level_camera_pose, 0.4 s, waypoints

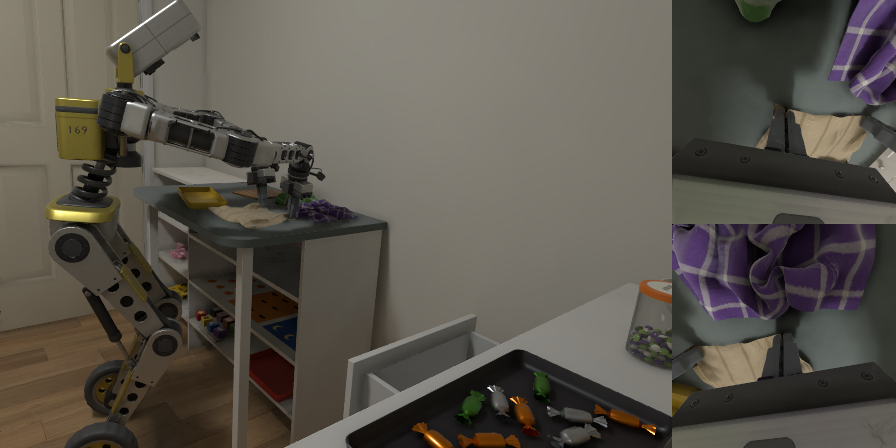R -123 323 1483, -11 98 13, 68 17 -71, 2. L -235 321 1595, 16 97 -18, 68 -24 -70, 2. Base. Camera 1142, 2 23 97, 100 -7 0
R469581621489598513568517429002 L441580649516597482568476430002 B500500500

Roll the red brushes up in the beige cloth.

R467571616502597525571516432006 L436570646527596496565479427000 B500500499
